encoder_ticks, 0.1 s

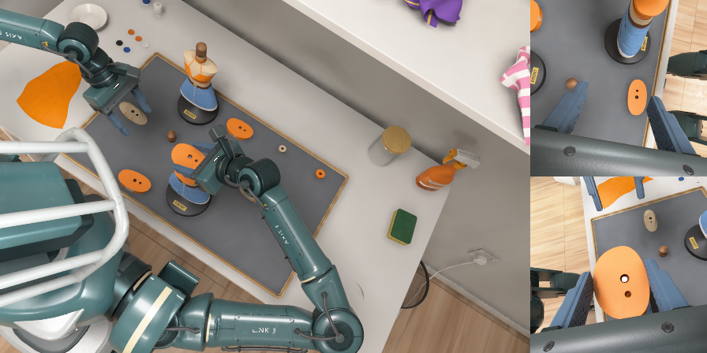R joints 118 63 -96 127 -46 52 -29, 338 -77 285, 2 77 -64, 100 -4 -1, 57. L joints 133 50 -117 121 -47 57 -32, 361 91 238, 0 -51 -86, -100 0 0, 67. Torso joints 327. Base. Camera 56 -276 1074, 40 4 -92, 52 -84 18
3386,2769,958,3498,1524,2641,1720,57,3566,2617,718,3428,1511,2699,1682,67,327,0,0,2048

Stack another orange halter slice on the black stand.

3380,2770,955,3503,1517,2635,1718,54,3566,2617,718,3428,1511,2699,1682,67,327,0,0,2048
